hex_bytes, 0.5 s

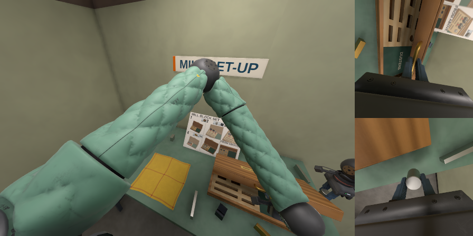R 760 665 307, 1 100 1, 46 -1 89, 35. L 392 554 262, 29 71 64, 30 -70 65, 10. Base. Head 22 32. Camera 1611, 0 53 84, 100 1 0

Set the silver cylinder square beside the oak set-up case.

7EB63F9CE7F57FE79AFFF800800800800800800EFE800800800800800
